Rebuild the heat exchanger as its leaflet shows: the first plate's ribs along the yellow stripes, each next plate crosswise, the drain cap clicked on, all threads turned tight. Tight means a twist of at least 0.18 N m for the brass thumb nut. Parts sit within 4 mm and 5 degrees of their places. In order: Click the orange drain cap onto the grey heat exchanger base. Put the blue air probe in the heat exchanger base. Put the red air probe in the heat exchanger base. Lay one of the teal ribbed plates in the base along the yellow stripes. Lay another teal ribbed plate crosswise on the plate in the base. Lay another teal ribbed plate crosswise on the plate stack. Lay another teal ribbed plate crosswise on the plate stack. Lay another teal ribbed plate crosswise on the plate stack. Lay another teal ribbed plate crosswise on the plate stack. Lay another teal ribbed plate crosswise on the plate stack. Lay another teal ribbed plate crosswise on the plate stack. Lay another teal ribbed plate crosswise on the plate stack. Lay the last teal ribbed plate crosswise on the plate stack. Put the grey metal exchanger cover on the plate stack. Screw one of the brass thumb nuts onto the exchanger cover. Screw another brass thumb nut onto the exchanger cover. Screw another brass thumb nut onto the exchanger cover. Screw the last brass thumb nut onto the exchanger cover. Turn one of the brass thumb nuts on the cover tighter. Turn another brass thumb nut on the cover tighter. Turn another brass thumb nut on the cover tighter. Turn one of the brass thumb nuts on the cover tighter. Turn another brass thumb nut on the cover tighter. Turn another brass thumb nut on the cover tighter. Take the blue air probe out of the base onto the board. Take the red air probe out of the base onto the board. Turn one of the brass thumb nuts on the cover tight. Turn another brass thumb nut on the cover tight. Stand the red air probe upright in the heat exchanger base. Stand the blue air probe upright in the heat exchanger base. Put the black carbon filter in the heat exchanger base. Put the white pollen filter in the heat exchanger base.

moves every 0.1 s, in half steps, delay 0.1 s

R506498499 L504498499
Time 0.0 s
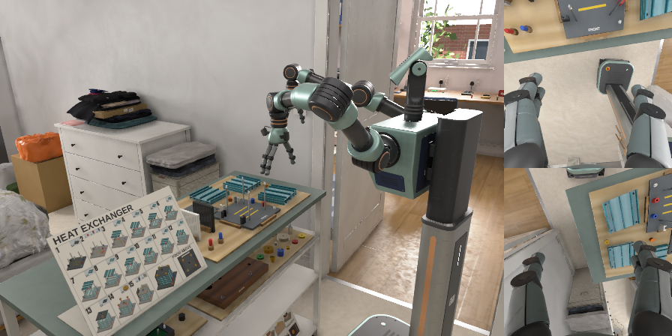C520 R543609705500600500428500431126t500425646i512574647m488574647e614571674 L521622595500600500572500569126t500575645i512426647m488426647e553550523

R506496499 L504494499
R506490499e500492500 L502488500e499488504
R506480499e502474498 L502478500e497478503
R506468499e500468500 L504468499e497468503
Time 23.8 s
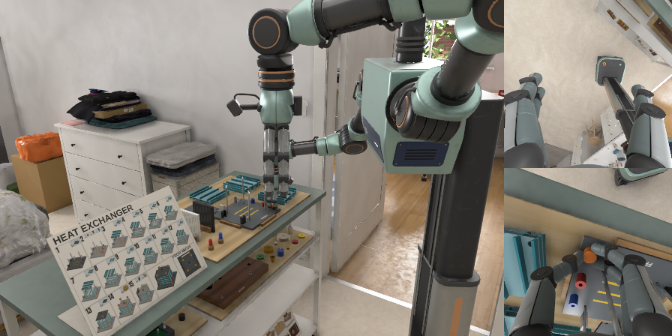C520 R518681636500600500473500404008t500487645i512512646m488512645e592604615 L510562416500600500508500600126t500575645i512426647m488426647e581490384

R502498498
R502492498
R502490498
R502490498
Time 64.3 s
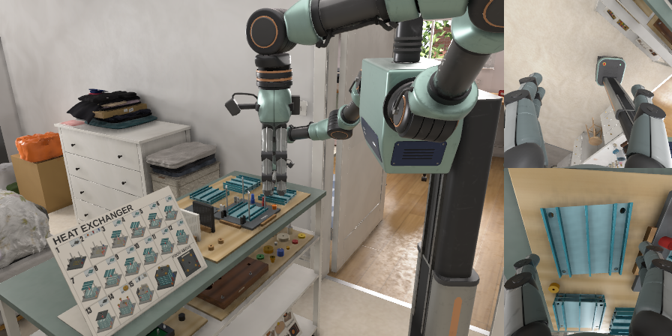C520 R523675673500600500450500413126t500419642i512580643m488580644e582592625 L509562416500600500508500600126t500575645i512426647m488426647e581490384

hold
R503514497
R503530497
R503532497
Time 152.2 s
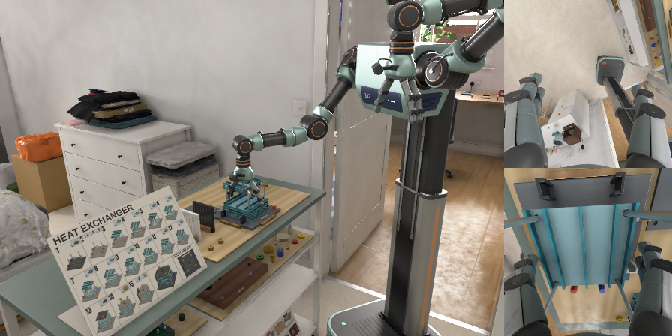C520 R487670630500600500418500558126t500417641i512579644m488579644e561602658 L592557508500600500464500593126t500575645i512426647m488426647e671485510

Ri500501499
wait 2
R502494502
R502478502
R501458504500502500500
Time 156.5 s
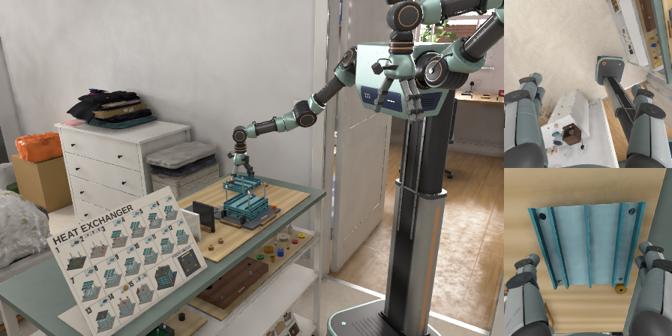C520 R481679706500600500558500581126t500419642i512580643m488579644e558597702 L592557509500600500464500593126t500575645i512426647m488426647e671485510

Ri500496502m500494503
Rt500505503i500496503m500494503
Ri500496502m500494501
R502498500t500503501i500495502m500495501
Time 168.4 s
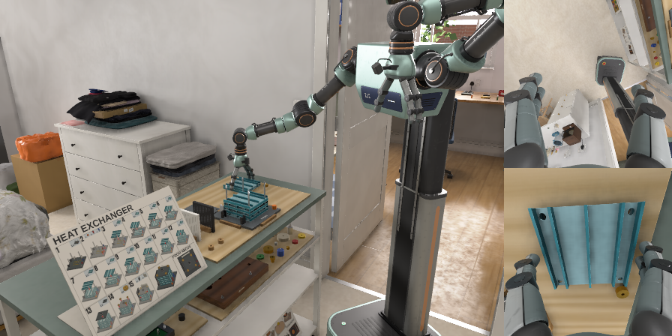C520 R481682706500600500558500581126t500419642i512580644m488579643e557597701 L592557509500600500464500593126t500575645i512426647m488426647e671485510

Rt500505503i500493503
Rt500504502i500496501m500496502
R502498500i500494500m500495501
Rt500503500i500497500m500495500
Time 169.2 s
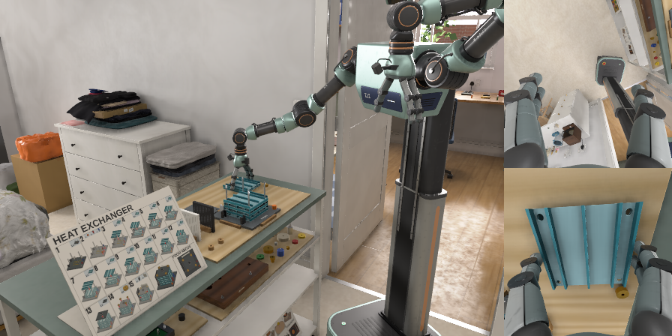C520 R481682706500600500558500581126t500424645i512571647m488571646e557597701 L592557509500600500464500593126t500575645i512426647m488426647e671485510

R502492500t500518505i500486503m500487504
R502466498t500518505i500485503m500487503
R504432491500496500500
R506408475500478500500
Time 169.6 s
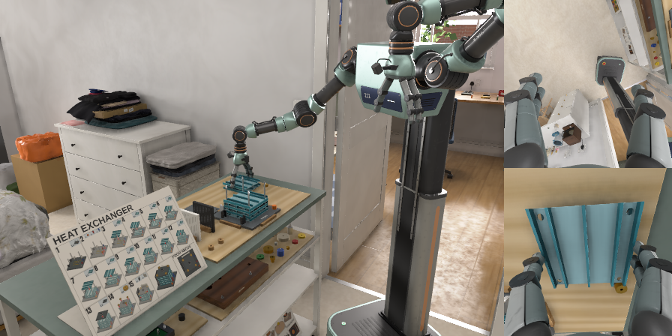C520 R481677706500600500558500582126t500426646i512570647m488571647e558597702 L592557509500600500464500593126t500575645i512426647m488426647e671485510

R508396455498460500500
R509406432498448500500
R509418414500442500500
R509440402500440498500
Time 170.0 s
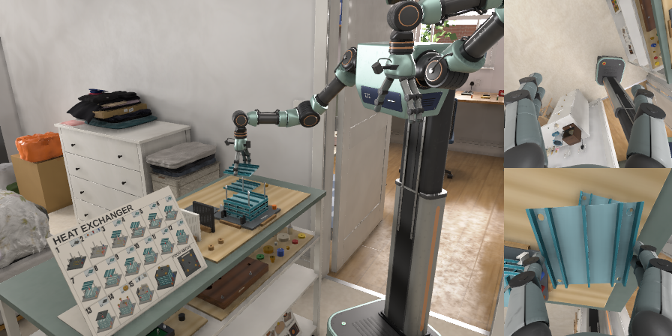C520 R483657694499600500530500595126t500426646i512570646m488570647e562599706 L592557509500600500464500593126t500575645i512426647m488426647e671485510

R510454398500440498500
R511462396500440500500
R512464398500442500500
R513464396498440500500
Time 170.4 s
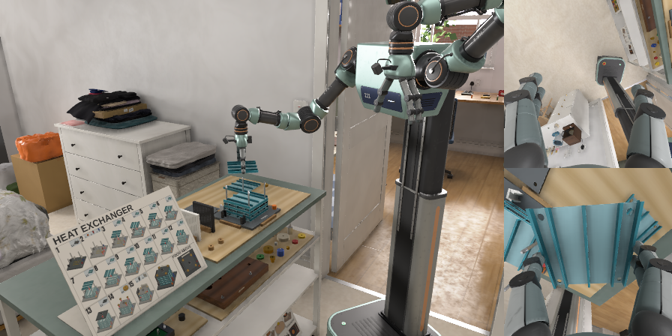C520 R484647672500600500485499599126t500426646i512570646m488570647e561602694 L592557508500600500464500593126t500575645i512426647m488426647e671485510

R513466396498440500500
R511468394500440500500
R512474390500440500500
R512490390500444500500
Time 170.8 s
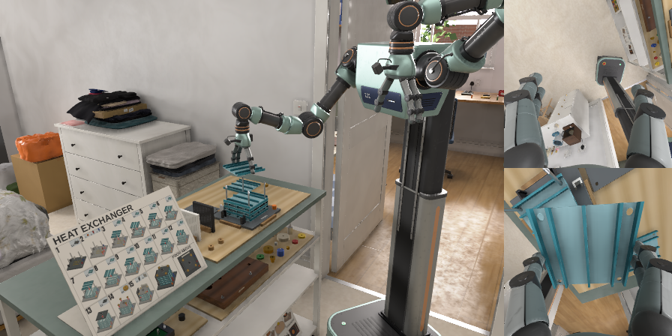C520 R486640649499600500443500582126t500426646i512570646m488570647e559604676 L592557509500600500464500593126t500575645i512426647m488426647e671485510

R511510396500448500500
R508532428500462500500
R505544466498480500500
R504532491498492500500
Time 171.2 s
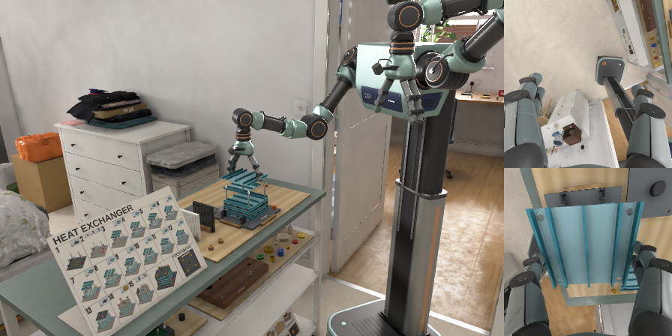C520 R488644629500600500419500559126t500426646i512570646m488570647e561602658 L592557508500600500464500593126t500575645i512426647m488426647e671485510

hold
R501500504
hold
hold
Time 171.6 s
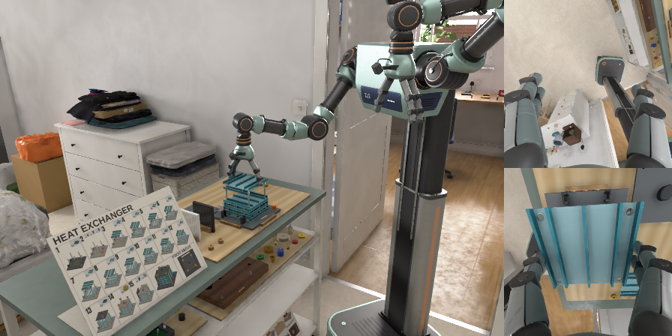C520 R488648629500600500418500558126t500426646i512570646m488570647e561603658 L592557509500600500464500593126t500575645i512426647m488426647e671485510

R501500504
R501502506
R501504506
R501508504
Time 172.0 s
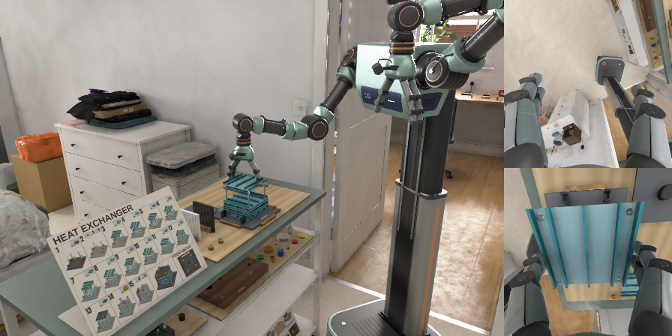C520 R488648629500600500418500558126t500426646i512570646m488570647e561603658 L592557508500600500464500593126t500575645i512426647m488426647e671485510

R502510502
R502510500
R502508500
R502508502
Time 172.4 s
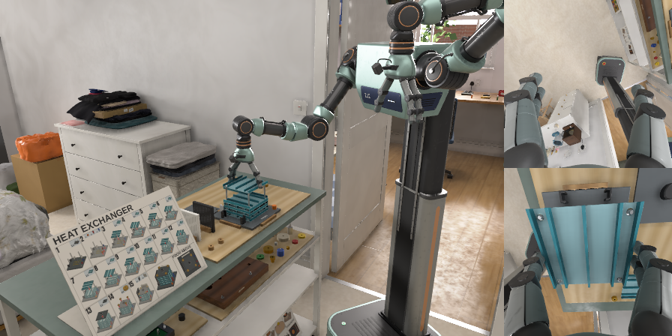C520 R488651629500600500418500558126t500426646i512570646m488570647e562603658 L592557508500600500464500593126t500575645i512426647m488426647e671485510

R502508502
R502508502
R502508502
hold
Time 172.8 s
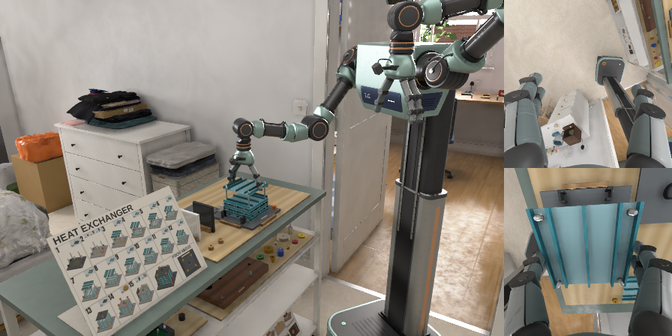C520 R488653629500600500418500558126t500426646i512570646m488570647e562603658 L592557508500600500464500593126t500575645i512426647m488426647e671485510

hold
R502498502
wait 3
R501498504
hold
hold
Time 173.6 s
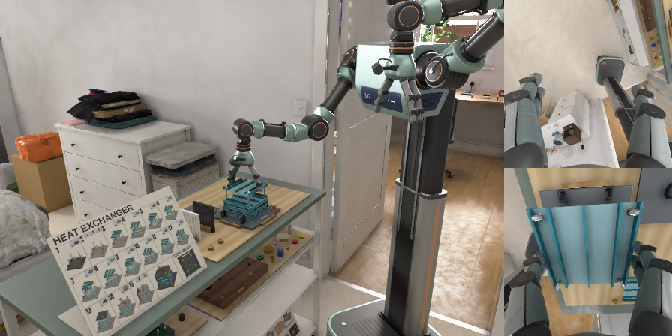C520 R488654629500600500418500558126t500426646i512570646m488570647e562603658 L592557508500600500464500593126t500575645i512426647m488426647e671485510

R502522502
R502546502
R503550503
R502540502
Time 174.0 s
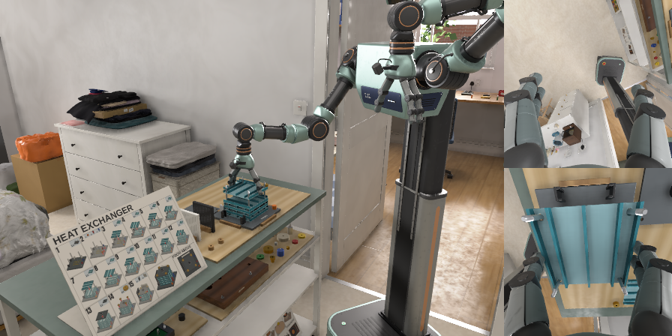C520 R488659629500600500418500558126t500426646i512570646m488570647e562603659 L592557508500600500464500593126t500575645i512426647m488426647e671485510

R502524502
hold
hold
Rt500513504i500489503m500490503
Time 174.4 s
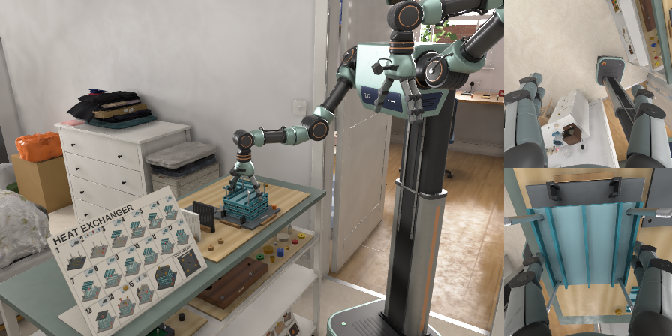C520 R488664629500600500418500558126t500426646i512570646m488570647e562603659 L592557508500600500464500593126t500575645i512426647m488426647e671485510

Rt500504501i500496501m500497501
Rt500499500i500501500m500501500
Rt500498500i500502500m500502500
Rt500498499i500504500m500503500
Rt500497498i500504499m500504499
Rt500495497i500507497m500507497
Rt500497498
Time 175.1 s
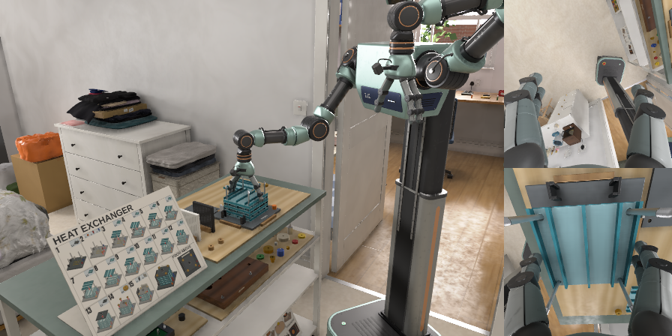C520 R488665629500600500418500558126t500421644i512575646m488575646e562603659 L592557508500600500464500593126t500575645i512426647m488426647e671485510

hold
hold
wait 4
R502496502
R502480502
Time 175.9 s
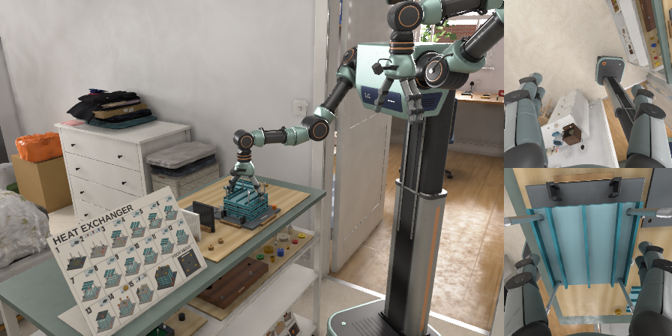C520 R488665629500600500418500558126t500419642i512580643m488580644e562604659 L592557508500600500464500593126t500575645i512426647m488426647e671485510

R501458504500502500500
R502432511500504500500
R501414523500508500500
R497416551500526500500
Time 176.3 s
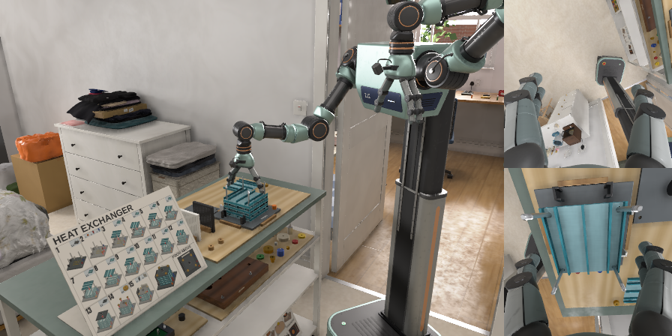C520 R488654631500600500420500560126t500419642i512580643m488580644e562604659 L592557508500600500464500593126t500575645i512426647m488426647e671485510

R494432581500542500500
R494462603500552498500
R491492617500558498500
R491512617500560500500
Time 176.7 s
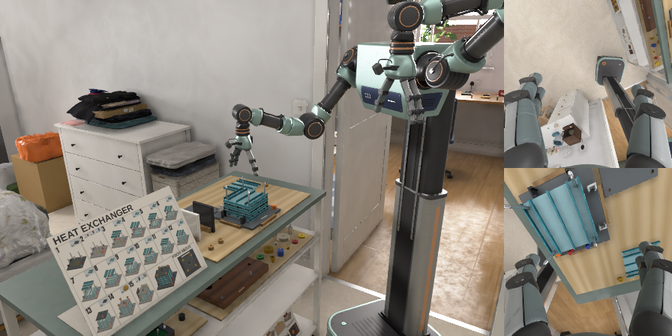C520 R487642648500600500443500582126t500419642i512580643m488580644e560604671 L592557508500600500464500593126t500575645i512426647m488426647e671485510

R490520619500562500500
R491522615500562500500
R491524615500564500500
R491528615500564500500
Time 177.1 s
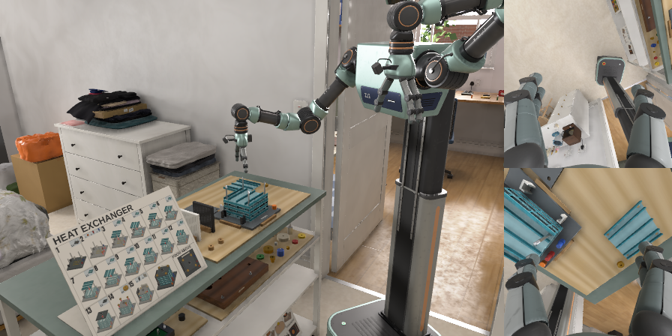C520 R484647674500600500486500599126t500419642i512580643m488580644e560603691 L592557509500600500464500593126t500575645i512426647m488426647e671485510

R492534611500562502500
R493548605500560502500
R493564595500558500500
R495580571502554500500
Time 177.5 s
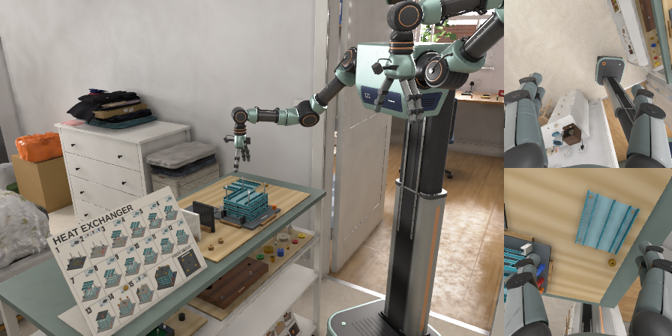C520 R482656697500600499532501595126t500419642i512580643m488580644e561598706 L592557509500600500464500593126t500575645i512426647m488426647e671485510

R497592549502548500500
R500584527502530502500
R500562510
R502532502
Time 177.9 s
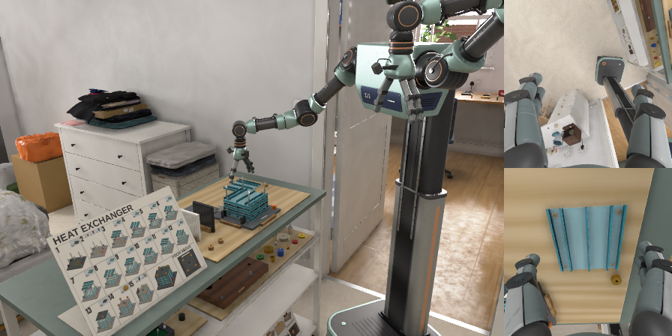C520 R481675707500600500558500581126t500419642i512580643m488580644e559597705 L592557509500600500464500593126t500575645i512426647m488426647e671485510

R504508499500500500500
hold
hold
R502498500
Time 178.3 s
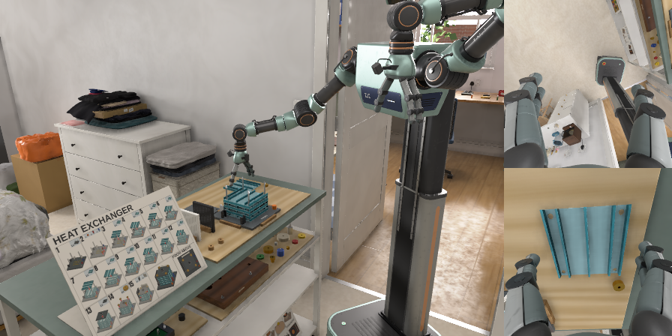C520 R481677707500600500558500581126t500419642i512580643m488580644e558597703 L592557509500600500464500593126t500575645i512426647m488426647e671485510

hold
R500506498
R500522498
R502530498
R502530500
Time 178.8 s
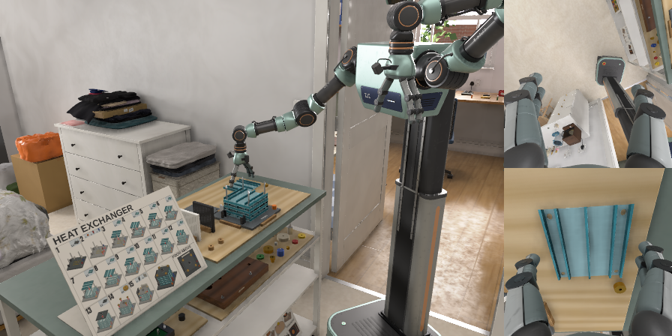C520 R481680707500600500558500581126t500419642i512580643m488580644e557597702 L592557509500600500464500593126t500575645i512426647m488426647e671485510

R502522500
hold
hold
hold
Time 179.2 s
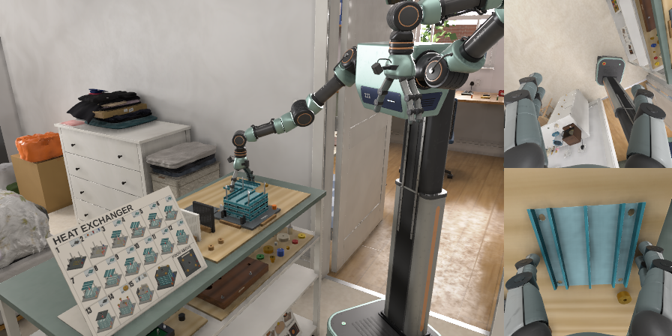C520 R481685706500600500558500581126t500419642i512580643m488580644e554596699 L592557509500600500464500593126t500575645i512426647m488426647e671485510

hold
hold
R502498498
hold
hold
